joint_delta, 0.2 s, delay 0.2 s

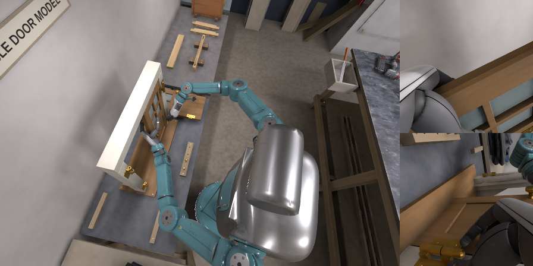R joints 68 55 -75 68 127 -51 -124, 586 -321 135, 58 10 -81, -18 98 0, 15, tips 16 25 124, 15 66 126, 7 43 72. L joints 63 -2 -84 56 84 34 76, 592 -181 320, 10 -92 39, -99 -11 -2, 36, tips 15 -22 124, 21 -72 125, 4 -72 125. Torso joints 325. Base. Camera 269 191 1098, 9 -44 -89, -94 -34 7

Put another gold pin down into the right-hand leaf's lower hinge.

R501518511516509463476499t499500500i500499499m500500502 L496548509578569474412501t500500500i500500501m500500500 B500500500
